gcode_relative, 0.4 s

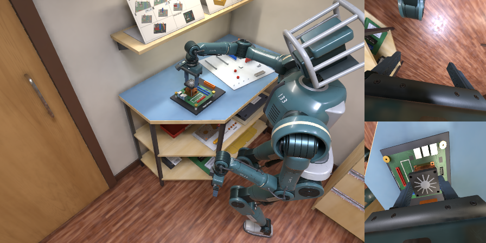R 554 -198 915, 0 0 -100, 90 -43 0, 59. L 290 229 670, 0 0 -100, 0 100 0, 110. Base. Camera 274 792 1697, 22 -65 -73, -95 -31 -2

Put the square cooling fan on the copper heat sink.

T1 G91 G1 X0.5 Y-0.9 Z-8.6 A0.0 B0.0 C0.0 S50.4
